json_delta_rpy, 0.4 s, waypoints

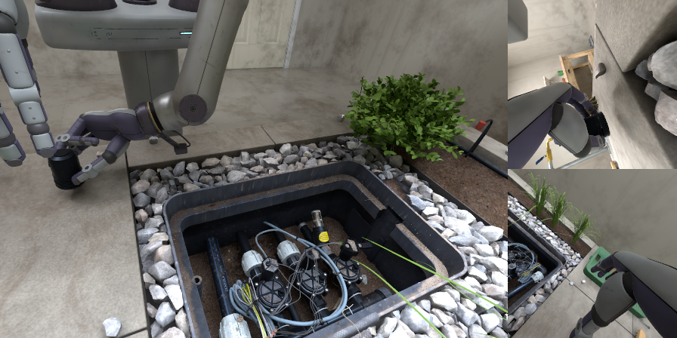R 558 -239 816, 0 0 -100, 100 0 0, 106, tips 16 -12 136, 28 115 137, 5 116 138, -18 116 134. L 401 -245 622, 42 -82 -40, 89 46 0, 37, tips 17 -23 137, 25 -77 138, 6 -76 138, -11 -28 71. Camera 875 -184 967, -63 45 -63, 50 86 11

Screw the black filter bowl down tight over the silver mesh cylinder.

{"right": {"position": {"x": 0.0, "y": -0.1, "z": 0.0}}, "left": {"position": {"x": 2.8, "y": 37.2, "z": 5.4}, "rotation": {"roll": 8.0, "pitch": -14.6, "yaw": -20.5}, "grip": 0.21, "thumb": {"thumb_x": 4.0, "thumb_y": -41.5, "thumb_z": -15.1}, "index": {"index_x": -2.0, "index_y": 23.8, "index_z": -7.2}, "middle": {"middle_x": 0.0, "middle_y": 19.7, "middle_z": -8.0}, "ring": {"ring_x": 0.1, "ring_y": 0.0, "ring_z": -0.2}}}
